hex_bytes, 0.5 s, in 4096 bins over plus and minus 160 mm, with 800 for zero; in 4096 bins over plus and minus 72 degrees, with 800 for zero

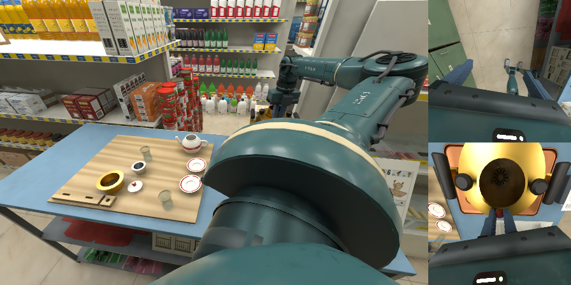R 266 340 602, 0 100 0, 99 0 11, 17. L -545 250 -223, 0 100 0, 45 0 89, 110. Base. Head -63 38. Camera 1383, 0 62 79, 100 0 0

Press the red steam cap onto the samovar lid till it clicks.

7E67FD800800800800B64800800800800800800000800800800800800
